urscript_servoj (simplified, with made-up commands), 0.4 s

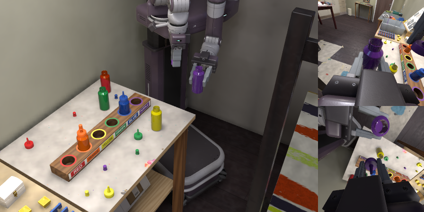R joints 26 -2 29 130 -3 22 -81, 270 -296 285, -1 -2 -100, 85 -53 0, 32. L joints -56 55 25 104 -2 -79 0, 346 -249 215, 51 -82 -26, -85 -53 0, 41. Torso joints 838. Base. Camera 1171 -1065 997, -62 48 -62, 61 79 0
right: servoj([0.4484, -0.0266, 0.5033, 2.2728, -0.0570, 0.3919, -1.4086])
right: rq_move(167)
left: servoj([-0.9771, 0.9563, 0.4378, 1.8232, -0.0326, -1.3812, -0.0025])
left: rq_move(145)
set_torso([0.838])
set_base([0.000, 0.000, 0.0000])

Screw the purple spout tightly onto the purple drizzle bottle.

right: servoj([0.2044, 0.0558, 0.4187, 2.1134, -0.0119, 0.5470, -1.6333])
right: rq_move(194)
left: rq_move(166)
set_base([0.000, 0.000, 0.0001])
